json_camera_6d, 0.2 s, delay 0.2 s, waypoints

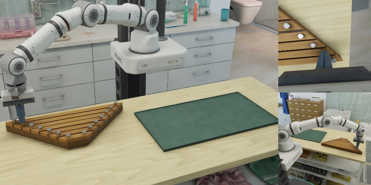R -447 101 1299, -1 90 44, -94 15 -32, 0. Base. Camera 746, 1 -89 -45
{"arm": {"position": [-0.447, 0.101, 1.299], "rotation": [0.354, 0.416, -0.838, -0.935, 0.146, -0.323], "gripper": 0.000}, "base": [0.000, 0.000, 0.000]}

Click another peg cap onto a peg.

{"arm": {"position": [-0.449, 0.097, 1.298], "rotation": [0.359, 0.420, -0.833, -0.933, 0.154, -0.324], "gripper": 0.005}, "base": [0.001, 0.000, 0.000]}
